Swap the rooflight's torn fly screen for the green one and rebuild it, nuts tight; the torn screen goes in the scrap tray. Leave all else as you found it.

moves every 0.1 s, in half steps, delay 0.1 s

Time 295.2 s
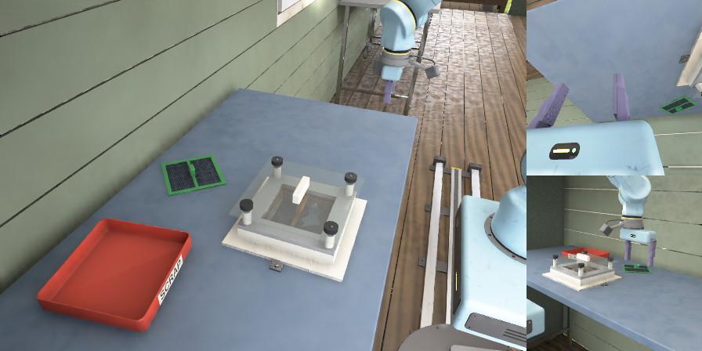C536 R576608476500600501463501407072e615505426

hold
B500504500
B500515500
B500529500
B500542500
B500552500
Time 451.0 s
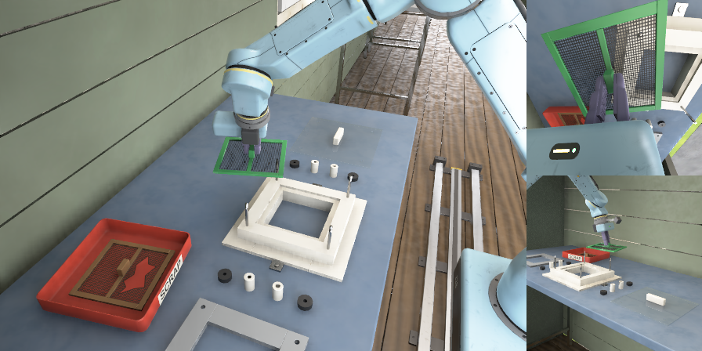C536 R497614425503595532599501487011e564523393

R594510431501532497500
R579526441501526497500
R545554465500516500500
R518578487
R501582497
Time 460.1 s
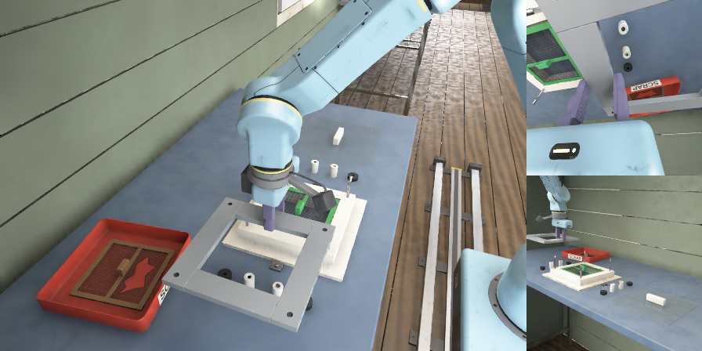C536 R504613371500600500463500407035e568512369

R551500623
R550500621
R550500621500500500500
R549502619
R545514608
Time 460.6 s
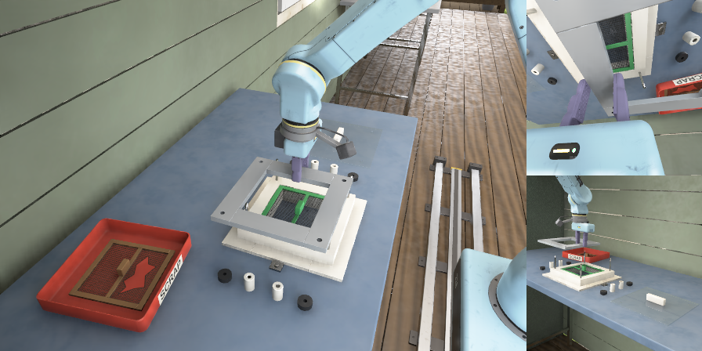C536 R517614405500600500463500407035e576511382

R535528590
R521540553
R507542517
R500526500
R500510500
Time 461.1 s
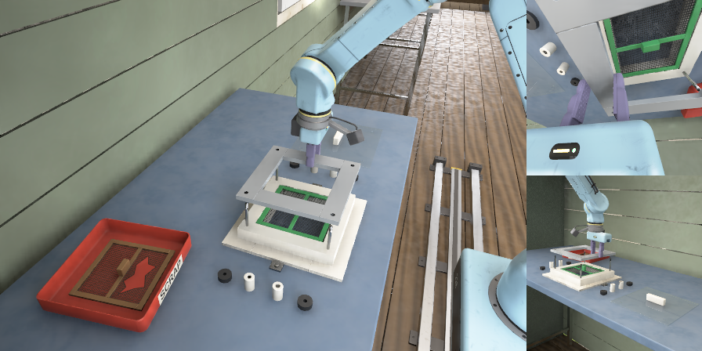C536 R524621424500600500463500407035e577516393

hold
R499500498498500501500
hold
hold
hold
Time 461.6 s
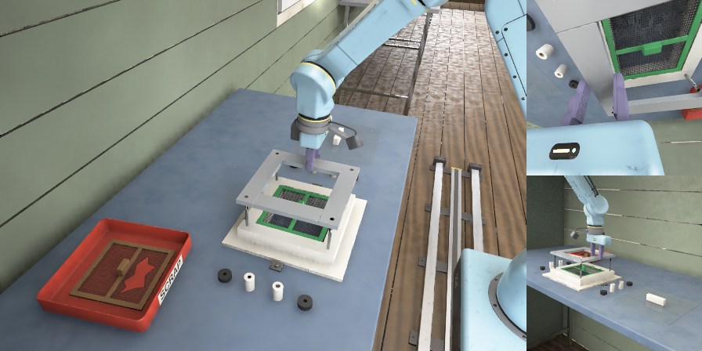C536 R524623424500600500463500407035e576516394

R500504500
R500508500
R500510500
R500510500
R500512500
R500512500
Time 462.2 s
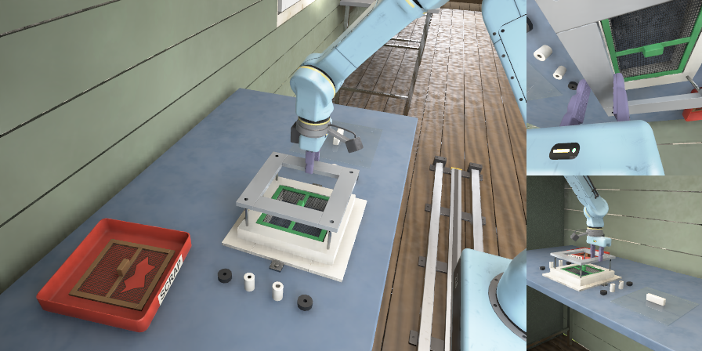C536 R524625424500600500463500407035e575517394

R500510500
R500510500
R500510500
R500510500
hold
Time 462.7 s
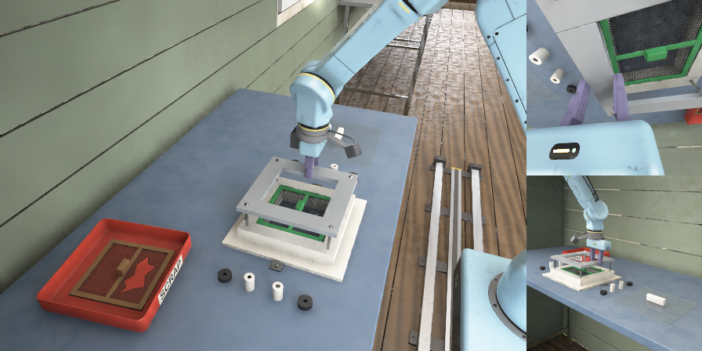C536 R524628424500600500463500407035e574519396

R500502500
hold
hold
R500514500
R500528500e491514517
R500540500e487520521
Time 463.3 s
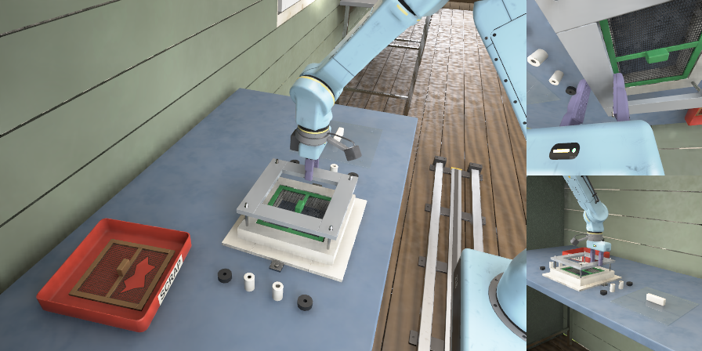C536 R524630424500600500463500407035e573519396

R500540500e485522518
R499532498
R502516499
R500506500
hold
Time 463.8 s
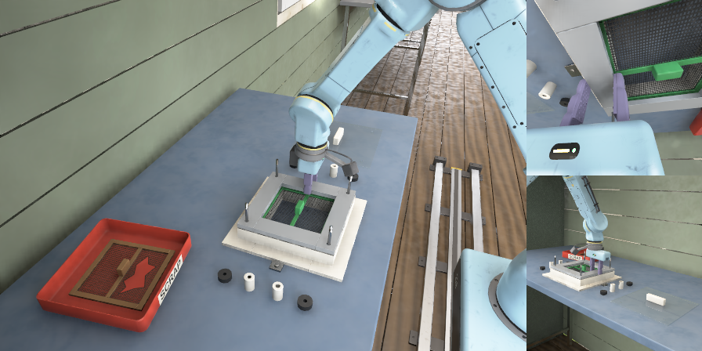C536 R524639424500600500463500407035e570524400

R500500500
hold
R500500500500500500511
hold
hold
hold
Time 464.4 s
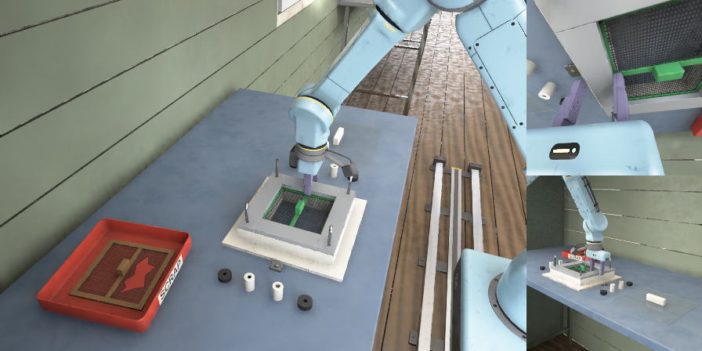C536 R524639424500600500463500407046e569524400

hold
hold
R500488496
R498472492
R499450494
R499436498
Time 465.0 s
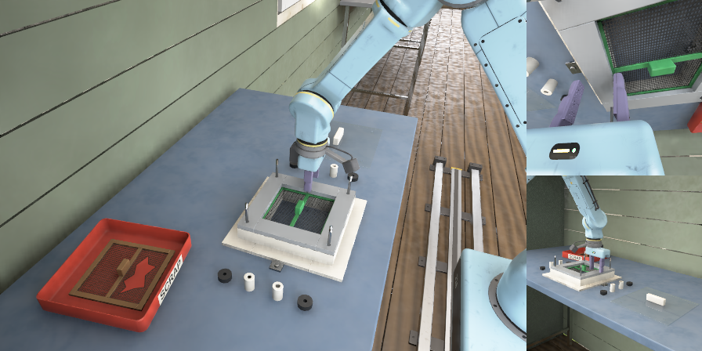C536 R524635423500600500463500407046e571522399

R500428500
R497428495500500500497
R491436473
R482444444500500500495
R471466408
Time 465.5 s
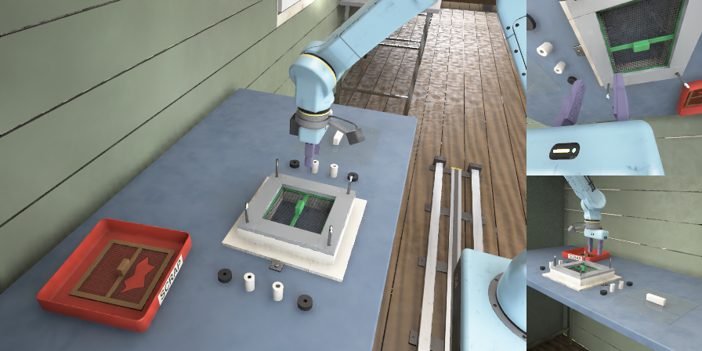C536 R523616419500600500463500407041e578514390

R465490386500500500496
R462502377
R462500377500500500497
R460500373
R460502378499500498496
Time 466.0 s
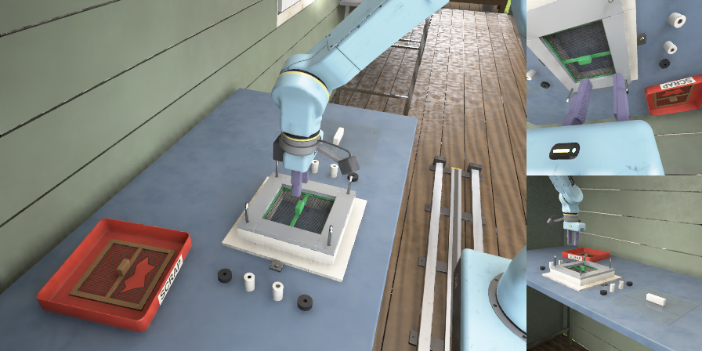C536 R514614387500600501463500407033e575509376

R463518378
R466538388e451518470
R473570412
R482592444
R491586473
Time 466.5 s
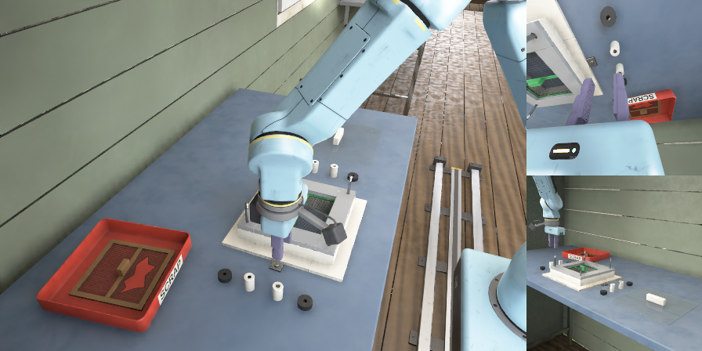C536 R505625358500600500463500407029e563513366

R497560490
R500530500
hold
hold
hold
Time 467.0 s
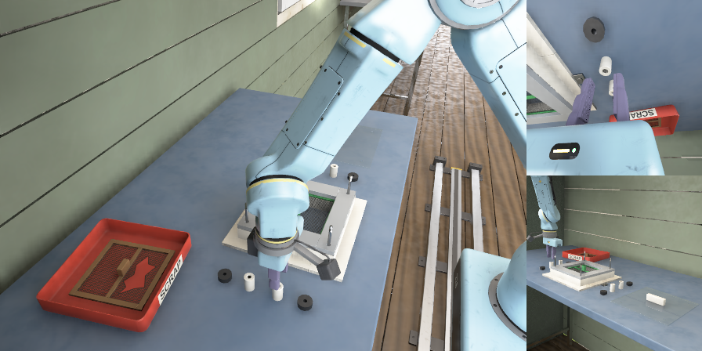C536 R504636356500600500463500407029e553520364

hold
R500514500
R500530500
R500540500
R501542502
R500534504
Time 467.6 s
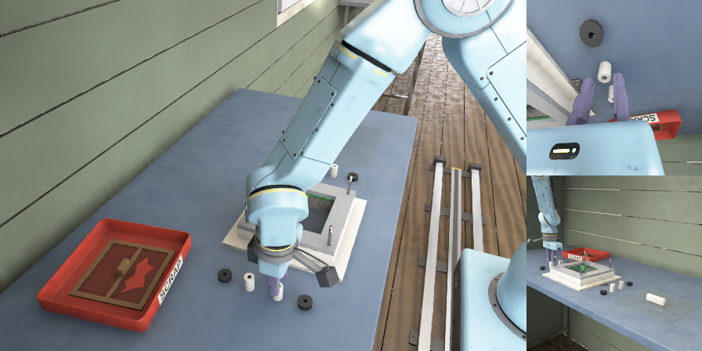C536 R504641356500600500463500407029e550523364

R501520506
R503508505
hold
hold
R500500500501500502471
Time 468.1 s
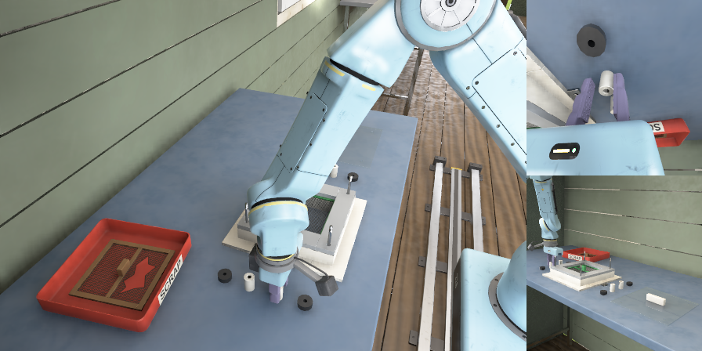C536 R505646357500600500463500407029e547526365

hold
R500500500500500500500
hold
hold
hold
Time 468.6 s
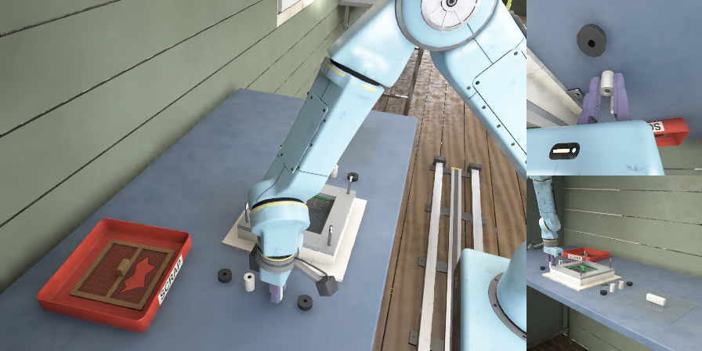C536 R505646357500600500463500407018e547525365

hold
hold
R500478500
R500452500
R500418500
R504392502
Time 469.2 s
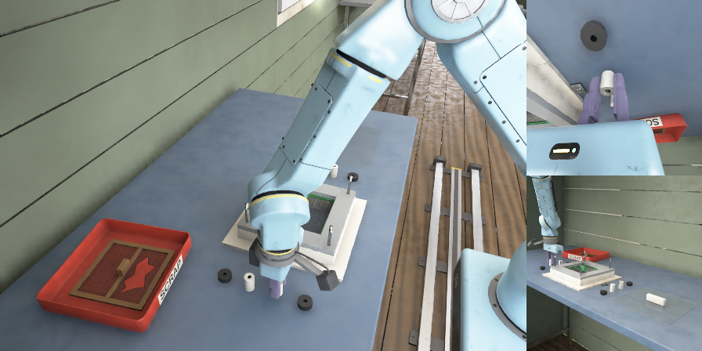C536 R505641357500600500463500407018e550523365

R522384518
R543396535
R568432558
R587470572
R588500574
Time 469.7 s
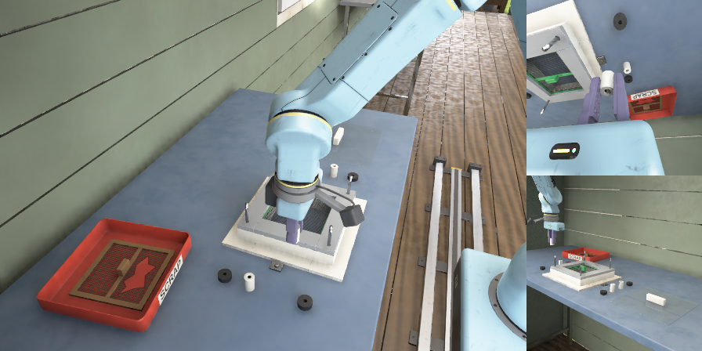C536 R514615365499600500463500407018e573508365

R578518564
R548536540
R519542517
R502528503
R500510500
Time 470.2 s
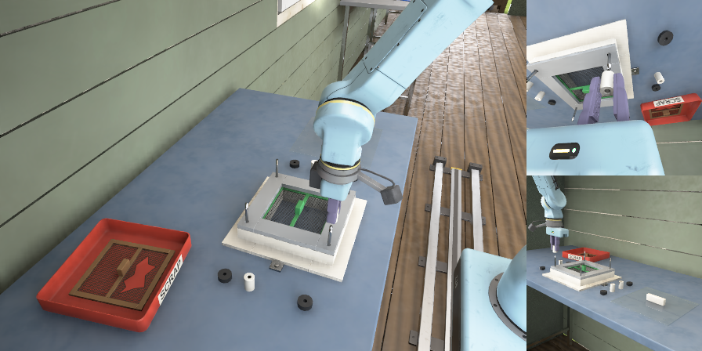C536 R530620379500600500463500407018e580506370

hold
hold
R500500500
R500504500
R500508500
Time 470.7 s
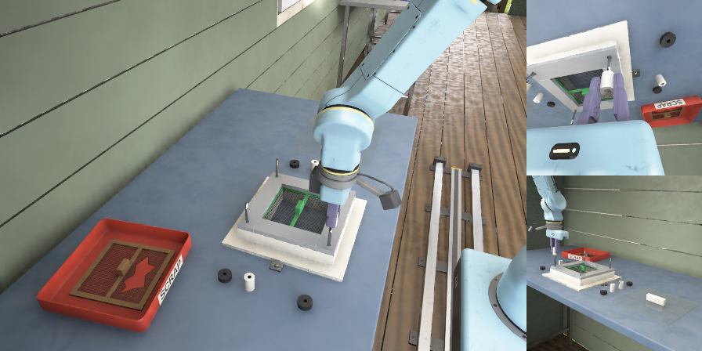C536 R530622379500600500463500407018e579506370

R500510500
R500510500
R500512500e494506513
R500512500e494506513
R500510500e494504506
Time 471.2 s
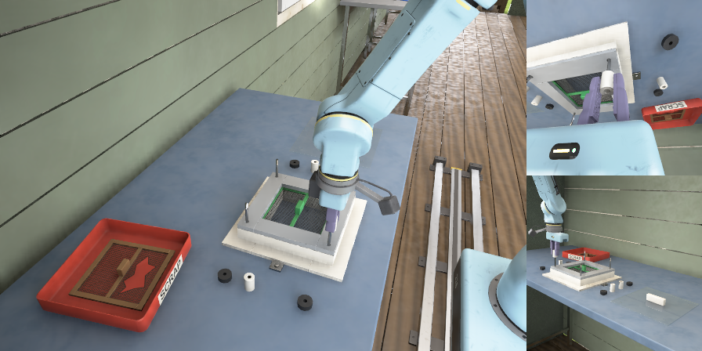C536 R530625379500600500463500407018e577507372

R500510500
R500510500
R500510500
hold
hold
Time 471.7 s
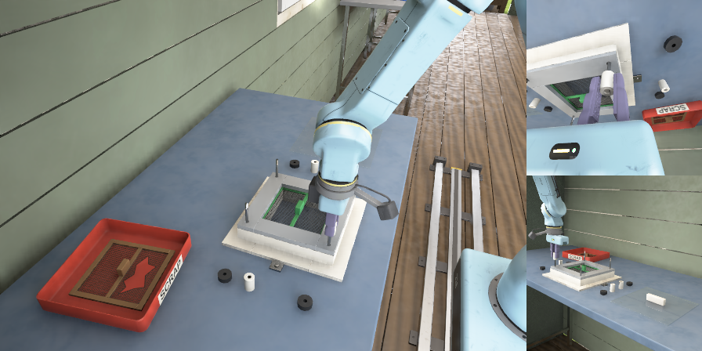C536 R530627379500600500463500407018e575509373

hold
R500524500
R500546500
R500540500
R500520500
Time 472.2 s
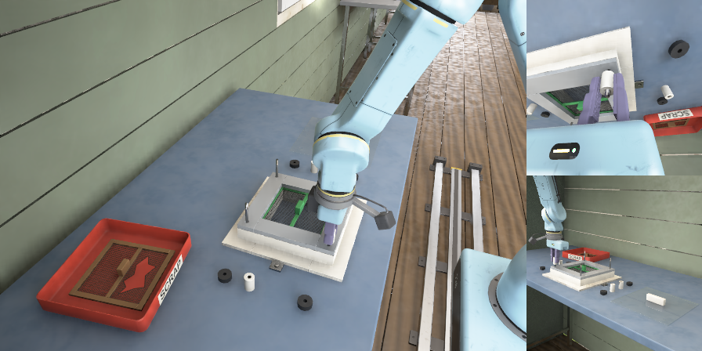C536 R530634379500600500463500407018e571511375

hold
hold
hold
R500500500500500500510
hold
hold
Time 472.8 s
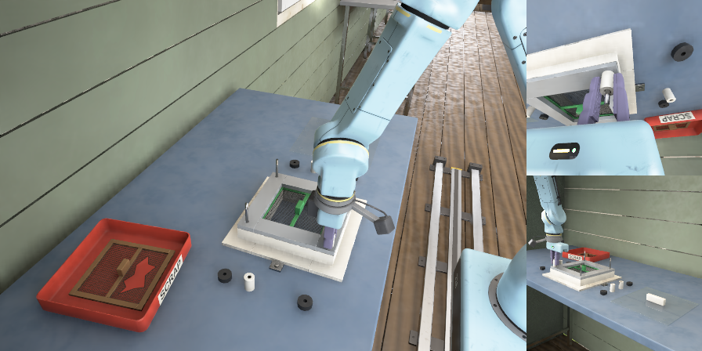C536 R530635379500600500463500407019e569512375

hold
hold
hold
R498480497
R496456493
R499432494
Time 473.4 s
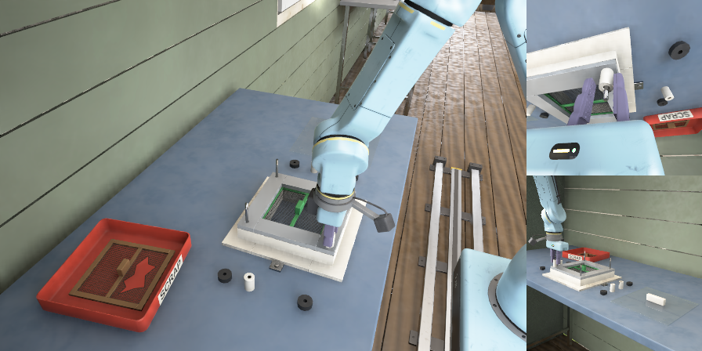C536 R529632378500600500463500407028e570512374

R495422496
R474426487
R445440476
R412468463
R392494456
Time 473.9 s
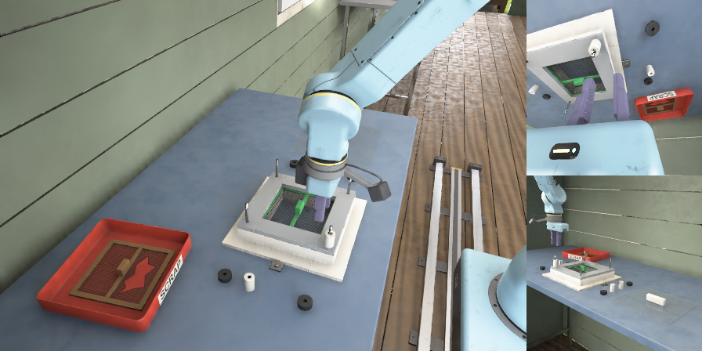C536 R521614374500600500462500407028e580505368

R381518453
R388538453
R415570463
R445592476
R472586491
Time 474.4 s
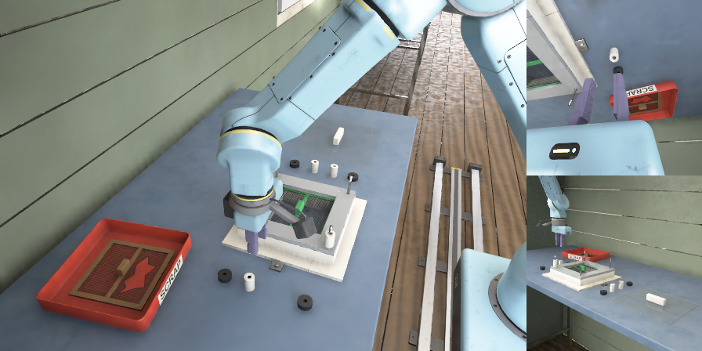C536 R494625362501600500463500407028e557518367

R492562498
R501532502
hold
R502502499
hold
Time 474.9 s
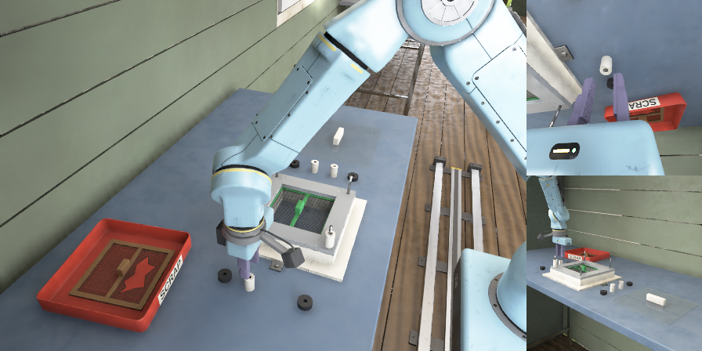C536 R492636361500600500463500407028e548525368

R500500500
hold
R500502500
R500514500
R500528500
R500540500
R501542502
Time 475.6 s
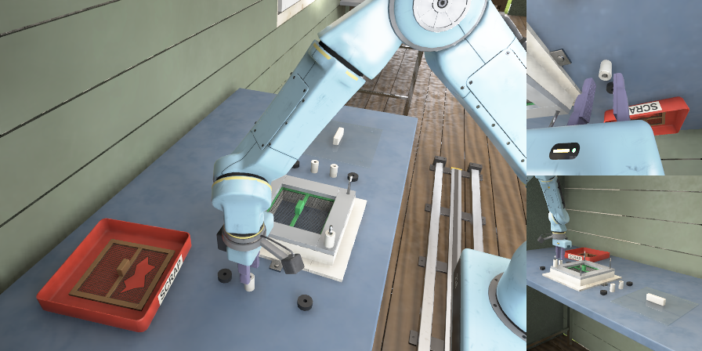C536 R492640361500600500463500407028e546527368

R502532503
R501520506
R501510506
hold
hold
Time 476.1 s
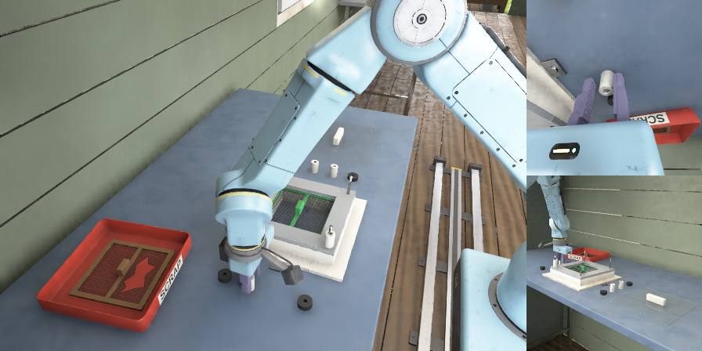C536 R492646362500600500463500407028e543531368

R499498498500500500472
hold
hold
hold
hold
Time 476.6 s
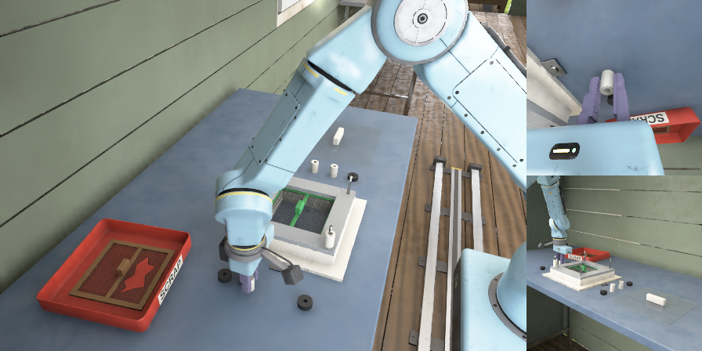C536 R492646362500600500463500407018e543531368

hold
hold
hold
R500480500
R500452500
R501418502
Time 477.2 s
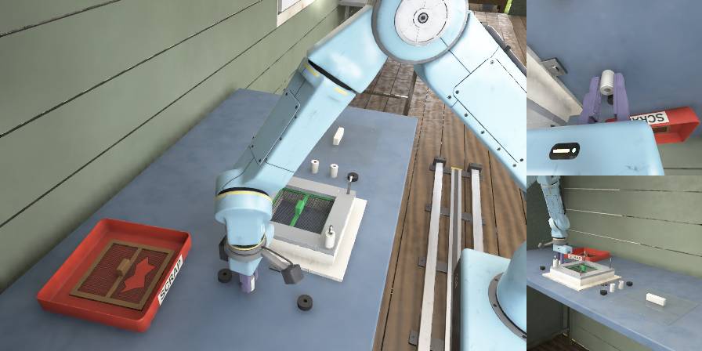C536 R492645362500600500463500407018e543530368

R500394504e558450504
R499386526
R498396554
R495432588
R492468612
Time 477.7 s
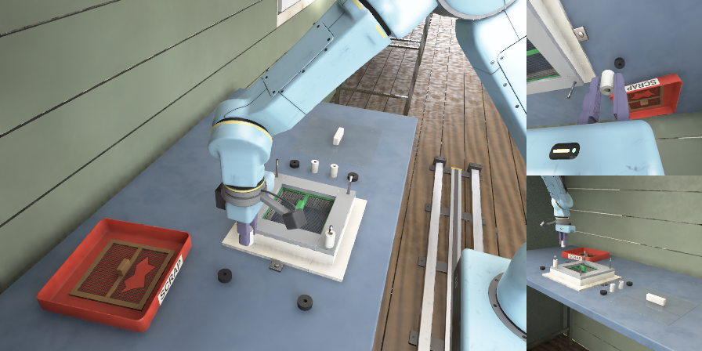C536 R492618368500600500463500407018e558518370

R493500617
R496520601
R497536564
R499542526
R500528504
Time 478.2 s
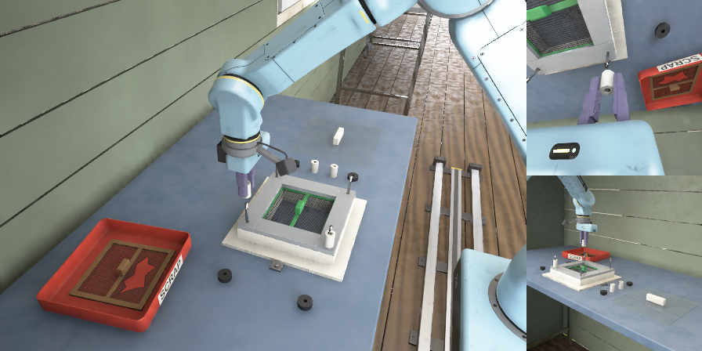C536 R490618394500600500463500407018e558522382

hold
hold
hold
hold
R500502500
R500508500
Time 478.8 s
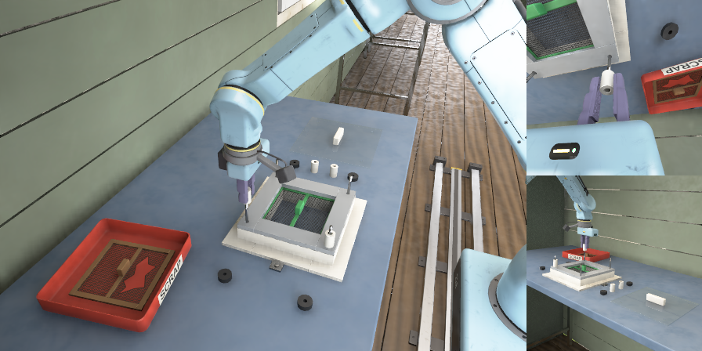C536 R490621395500600500463500407018e556524383

R500510500
R500510500
R500510500
R500512500
R500510500
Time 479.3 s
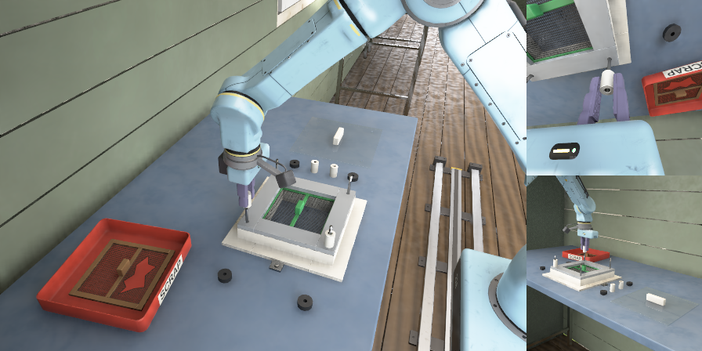C536 R490624395500600500463500407018e555525383

R500510500
R500510500
R500512500
R500508500
R500504500
